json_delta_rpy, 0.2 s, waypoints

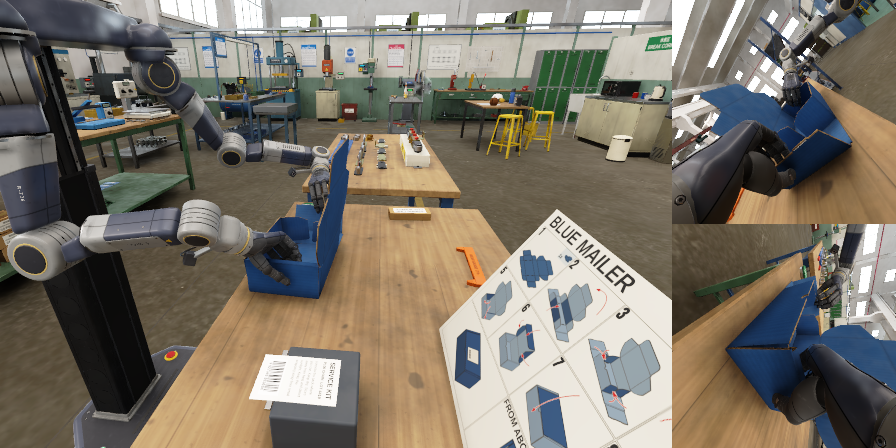R 500 -104 847, 62 -3 -78, 6 100 1, 4, tips 16 33 123, 20 52 124, 6 52 122, -12 52 121, -27 53 109. L 517 256 866, 24 -50 -83, 2 86 -51, 13, tips 15 -33 125, 21 -62 125, 4 -60 125, -13 -62 121, -28 -62 110. Base. Camera 681 -725 1262, -11 91 -41, 99 11 0

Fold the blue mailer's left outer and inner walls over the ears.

{"right": {"position": {"x": 0.2, "y": -0.2, "z": -4.1}, "rotation": {"roll": 1.1, "pitch": 0.3, "yaw": 0.0}, "grip": 0.00, "thumb": {"thumb_x": 4.0, "thumb_y": 22.0, "thumb_z": -8.0}, "index": {"index_x": -0.4, "index_y": -11.6, "index_z": -5.2}, "middle": {"middle_x": -0.8, "middle_y": -9.6, "middle_z": -6.2}, "ring": {"ring_x": 0.4, "ring_y": -3.4, "ring_z": -1.5}, "little": {"little_x": 0.2, "little_y": -0.7, "little_z": -0.2}}, "left": {"position": {"x": 0.2, "y": 0.7, "z": -0.4}, "rotation": {"roll": 0.4, "pitch": -0.2, "yaw": 0.2}, "grip": 0.05, "thumb": {"thumb_x": 0.0, "thumb_y": -5.0, "thumb_z": 0.0}, "index": {"index_x": 0.0, "index_y": 4.0, "index_z": 0.0}, "middle": {"middle_x": 0.0, "middle_y": 5.0, "middle_z": 0.0}, "ring": {"ring_x": 0.0, "ring_y": 4.0, "ring_z": 0.0}, "little": {"little_x": 0.0, "little_y": 6.0, "little_z": 0.0}}, "base": {"forward": 0.3, "left": 0.1, "turn_left": 0.0}}
